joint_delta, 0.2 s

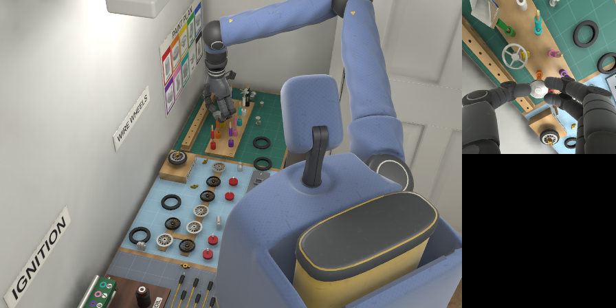R joints 122 26 -127 99 -65 24 -31, 801 -160 103, 0 -2 -100, -98 -17 0, 21, tips 0 -25 158, 15 18 159, -15 19 159. Torso joints 559. Base. Camera -551 519 1249, 66 -36 -66, -47 -88 1

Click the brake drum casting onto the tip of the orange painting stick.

R507500499501498505499485t500519490i500485493m500484493 B500500500
